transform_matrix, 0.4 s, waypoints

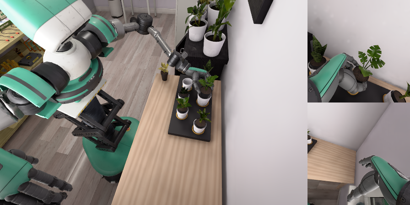R 372 -380 364, 2 14 -99, 99 -15 0, 96, tips 15 -12 123, 21 106 124, 4 106 125, -13 107 122, -28 104 102. L 629 223 120, 54 -66 -52, -77 -63 0, 35, tips 16 -13 124, 15 -80 125, 7 -45 63, -10 -43 56, -22 -42 51. Camera 645 -356 723, -30 54 -79, 91 40 -7
right matrix: 0.147 0.989 0.021 0.372 0.979 -0.148 0.141 -0.380 0.143 -0.001 -0.990 0.364; gripper: 0.096; thumb: 0.015 -0.012 0.123; index: 0.021 0.106 0.124; middle: 0.004 0.106 0.125; ring: -0.013 0.107 0.122; little: -0.028 0.104 0.102
left matrix: 0.334 -0.773 0.540 0.629 -0.405 -0.635 -0.658 0.223 0.851 0.001 -0.525 0.120; gripper: 0.035; thumb: 0.016 -0.013 0.124; index: 0.015 -0.080 0.125; middle: 0.007 -0.045 0.063; ring: -0.010 -0.043 0.056; little: -0.022 -0.042 0.051

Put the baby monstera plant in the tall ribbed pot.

right matrix: 0.147 0.989 0.020 0.372 0.979 -0.148 0.142 -0.380 0.143 -0.001 -0.990 0.364
left matrix: 0.334 -0.772 0.541 0.629 -0.405 -0.635 -0.657 0.223 0.851 0.001 -0.525 0.101; gripper: 0.020; thumb: 0.017 -0.022 0.123; index: 0.016 -0.072 0.125; middle: 0.007 -0.044 0.063; little: -0.021 -0.041 0.052
